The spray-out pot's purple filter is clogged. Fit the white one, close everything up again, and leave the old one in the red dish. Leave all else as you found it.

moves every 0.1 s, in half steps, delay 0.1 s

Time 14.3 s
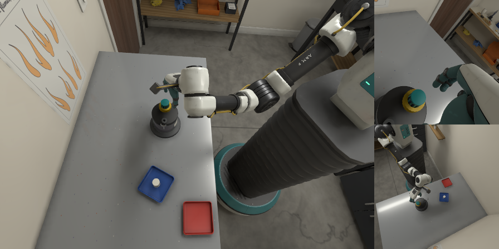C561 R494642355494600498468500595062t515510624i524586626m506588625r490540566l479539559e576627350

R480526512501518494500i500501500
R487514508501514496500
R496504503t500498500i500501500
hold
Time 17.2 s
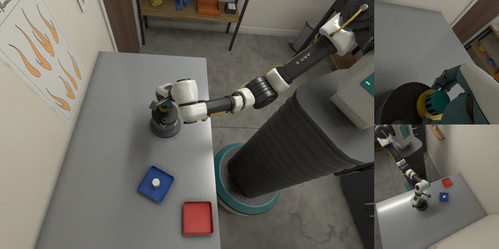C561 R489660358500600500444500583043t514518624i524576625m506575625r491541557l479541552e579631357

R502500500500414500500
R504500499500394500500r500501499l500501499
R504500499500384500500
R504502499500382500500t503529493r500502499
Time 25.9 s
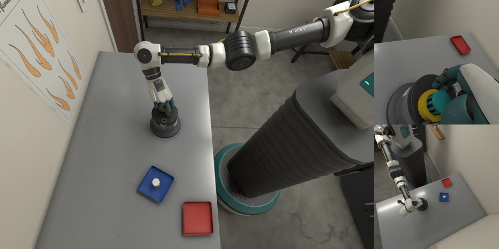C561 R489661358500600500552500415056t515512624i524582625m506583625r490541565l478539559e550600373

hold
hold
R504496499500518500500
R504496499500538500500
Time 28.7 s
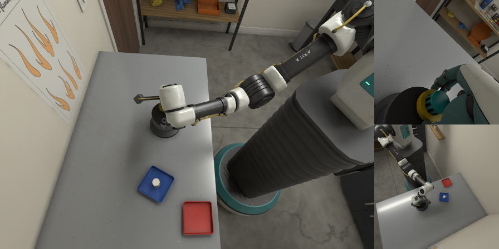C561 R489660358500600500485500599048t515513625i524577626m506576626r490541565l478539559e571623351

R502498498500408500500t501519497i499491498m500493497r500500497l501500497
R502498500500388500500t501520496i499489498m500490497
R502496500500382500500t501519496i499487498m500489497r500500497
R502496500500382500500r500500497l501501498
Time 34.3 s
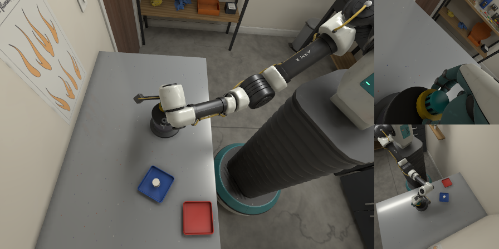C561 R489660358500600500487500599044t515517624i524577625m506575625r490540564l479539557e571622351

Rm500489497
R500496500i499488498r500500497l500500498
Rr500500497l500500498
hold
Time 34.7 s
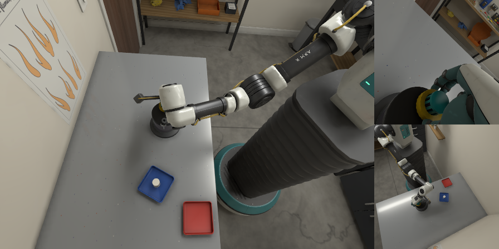C561 R489660358500600500487500599043t515516624i524576625m506574625r490540561l479540555e570622351

R500496500500500500500t502521496r500501497l500501498
hold
hold
R500496500500486500500t503521496r499501499l500501499
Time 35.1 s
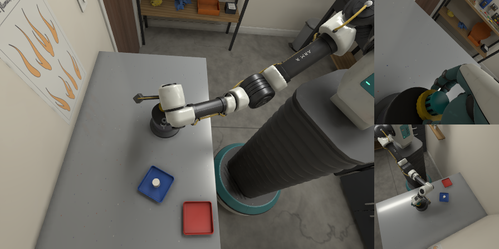C561 R489660358500600500487500599043t514516624i524575625m506574625r491541557l479541552e570622351

R500496500500464500500
R502496498500432500500
R502498498500404500500t504521496r500502499
R502498498498386500500
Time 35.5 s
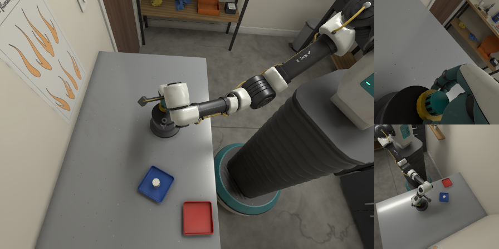C561 R489660358501600500465500594043t514516624i524575625m506574625r490541556l478542551e574627354

R502498500498380502500
R502498498498378502500
R502498498500380500500
R503498495500380500500
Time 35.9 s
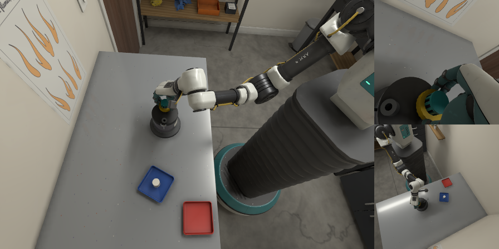C561 R489660359500600500405500531043t515516624i524576625m506574625r490543556l478542551e586637373

R503498495500382500500
R506498497498384500500
R506498497498386498500
R506498497498396498500
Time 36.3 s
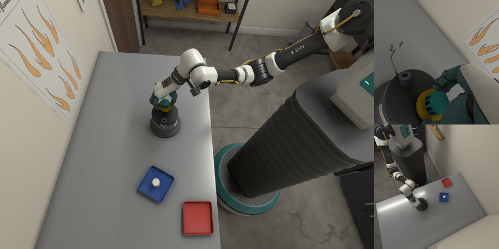C561 R488660358500600501412500452043t515517624i524576625m506574625r490543556l478542551e582631392

R506498499500414498500
R506496499500442500500
R506494499500472498500
R506492499
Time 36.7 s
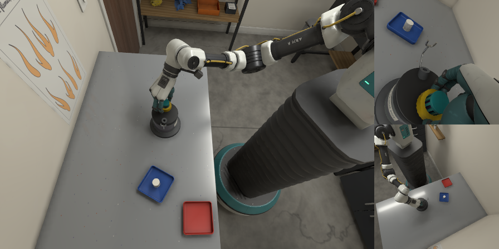C561 R488660358499600500446500416043t515517624i524576625m506574625r490543556l478542551e576626396

R506494501500500498500
hold
hold
R506500499
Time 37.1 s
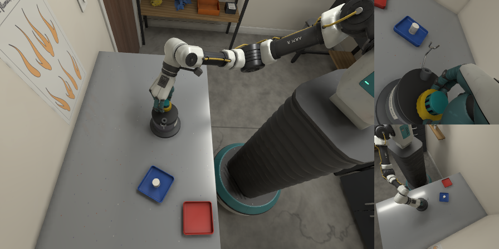C561 R489659358500600500450500414043t514517624i524576626m506575625r490543556l478542551e575625396

R506502499t503515497i499491498m500492498
R506502501t501505500i500497500m500497500
R506502501t500499500i500501500m500501500
Rt500497500i500503500m500503500
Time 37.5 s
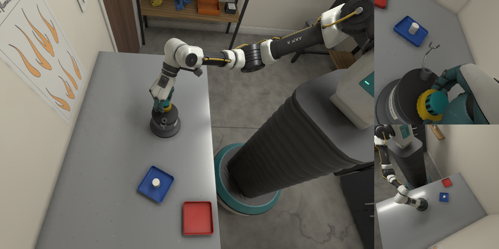C561 R488660358500600500450500414044t513516624i524576625m506575625r490543556l478542551e576626396

Rt501495500i500505500m500505500
Rt502493500i500507500m500508500r500498504l500499501
Rt501496500i500505500m500507499l501498505
Rt501498500i500502500m500503500r500498507l500499504
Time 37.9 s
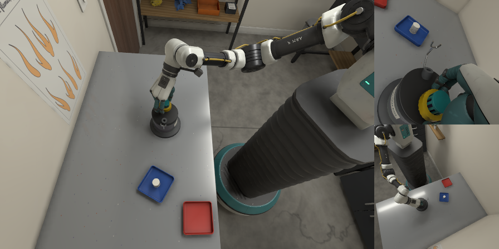C561 R489660358500600500449500414057t514510624i524583626m506582626r490542558l478541552e576626396

Rr500500504l500499503
R502492498500506500500r500500504l500500502
R502486498500512500500t500501500r500500502
R504478499500520500500r500500502l500500502
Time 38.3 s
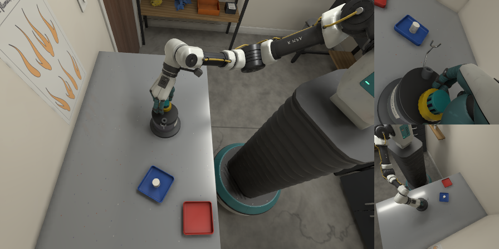C561 R489660358500600500448500415059t515510624i524584626m506584626r490541563l478540556e576626396

R504472499500526500500r500500502
R502466500500532500500l500500502
R502462498500536500500r500499501
R502464498500536500500
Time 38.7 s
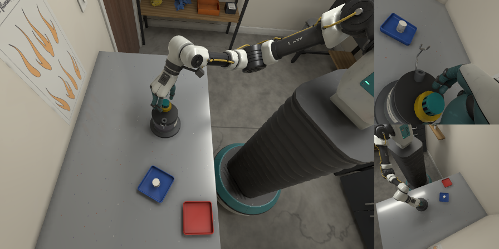C561 R489655358501600500434500424058t515510624i524584626m506584626r490541565l478540558e578627397

R504468497500532500500
R504476499502524500500
R502482500502516500500l501499501
R502490500
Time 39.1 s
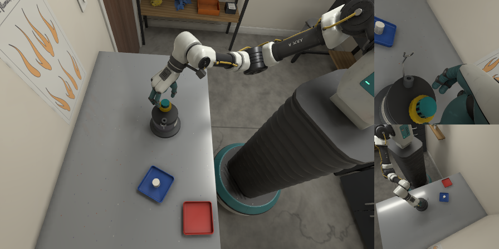C561 R489649358501600500419501442058t515510624i524584626m506584626r490540566l478540559e579628395

R502494498
R502496498500500502500
hold
hold
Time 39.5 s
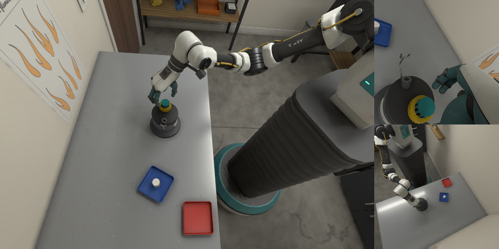C561 R489649358500600500417500444058t515510624i524584626m506584626r490540566l479539560e579629395

R504498499500500500500t500499500i499501500m500499499
Rt500495501i498507501m500488496
Rt500487501i495515501m499470480
Rt500481499i494518499m500464462
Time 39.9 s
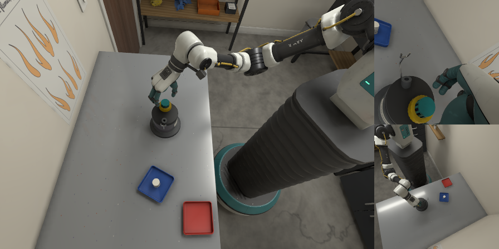C561 R489649358500600500417500444061t515505625i522592627m506570620r490540566l479539560e579629395

Rt501483498i494514497m500473458
hold
hold
R502496498m501499494
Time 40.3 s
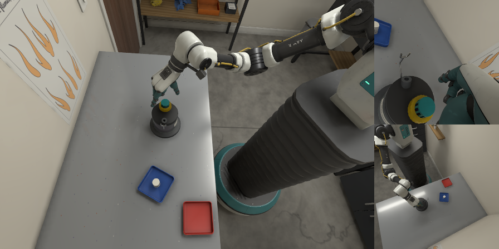C561 R489649358500600500417500444071t515488623i516605624m506543579r490540566l479539560e579629395

Rm501500496
R502490500500502500500t499511501i499489501
R502480500498504498500
R502474502493510495500t500514501i500487501
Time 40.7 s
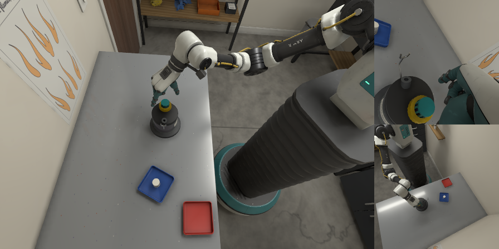C561 R489648358501600500417500445058t515496624i515596625m507543575r490540566l479539560e579628395

R503476506489518494500t500512500i500487500
R506482509484524490500t500512500i500487500
R506488511480528489500t500504500i500499500
R506492511476530490500t500507500i500495500m500500499l500500499
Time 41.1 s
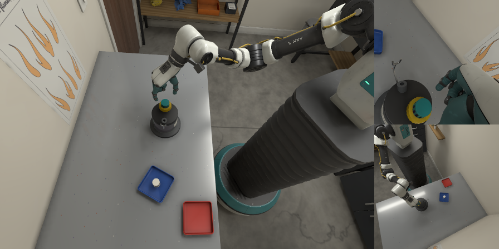C561 R489644360506599489409501458039t515509624i515583625m507543575r490540566l479539560e578626400

R506496511476532492500t500504500i500496500l500501500
R506498511477532494500i500495500l500501500
R506498511477532494500t500499500l500500501
R508498511475532496500t501508499i501491499m500500499r500500499l500500499
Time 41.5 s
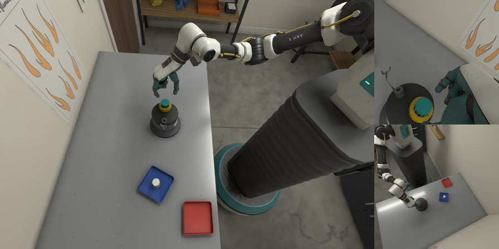C561 R490644361507596471402500479034t515512624i515580625m507543574r490540566l479540560e582625408

R508500511475532496500t500502500i500499500m500500501r500500501l500499500
R508500511475532498500t500507499i500493499m499500500r500500499l500500499
R508500511476534500500t499498500i499504500m500500501r500500501l500500501
R510500511476532502500t500498500
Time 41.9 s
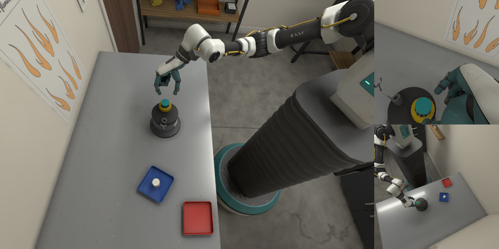C561 R491644363500589454400500501026t515518624i515575625m506543574r490540565l478539559e588623416

R510500509474532502500
R508500509474532504500
R508500509475532506500
R510502509477530506500
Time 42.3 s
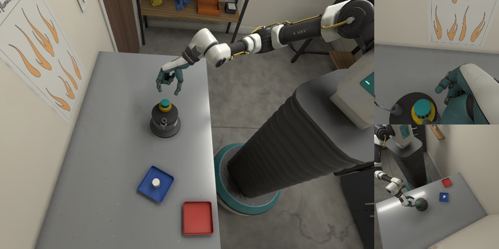C561 R492644365488581443402500520031t515515624i515579625m507543574r490540566l478539560e593622421

R509502507479528506500
R507500505483524505500
R504500501488518504500
R504498499492510503500
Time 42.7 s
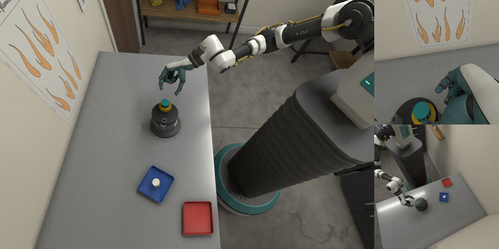C561 R493645366473571435408501539031t515515624i515579625m507543574r490540566l478539560e601623424

hold
hold
R500498498
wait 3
R499498496
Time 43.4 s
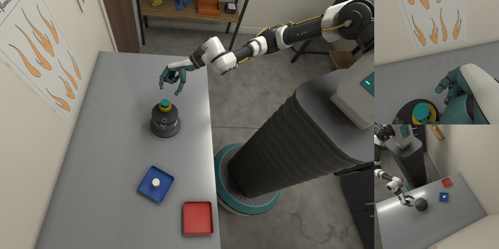C561 R493645367472570434408500540031t515515624i515579625m507543574r490540566l478539560e601624424

R499500496
hold
hold
hold
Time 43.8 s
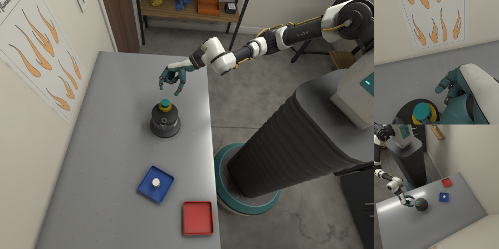C561 R493645366472570435408500540031t515515624i515579625m507543574r490540566l478539560e601624423

R499504492
R496514487502502502500
R492526477
R489536471
R489534471
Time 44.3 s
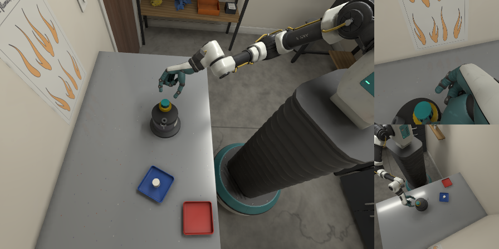C561 R492648364471570435409500541031t515515624i515579625m507543574r490540566l478539560e602629417

R490528475t500506500i500495500
R493518481
R496512487
R499506492t500504500i500496500
